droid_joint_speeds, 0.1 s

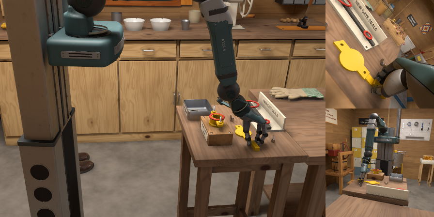R joints -4 77 90 -24 -13, 630 49 18, 4 -14 -99, 97 26 0, 12, tips 15 35 126, 23 63 127, 4 62 126. Torso joints 857. Base. Camera 309 -1074 667, -1 91 -42, 100 2 3

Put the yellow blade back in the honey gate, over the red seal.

[0.00, -0.25, 0.24, 0.01, 0.00, 1.00, 0.000, 0.000, 0.000, 0.000, 0.000, 0.000, 0.000, 0.000, 0.000, 0.001, 0.000, 0.000, 0.00]
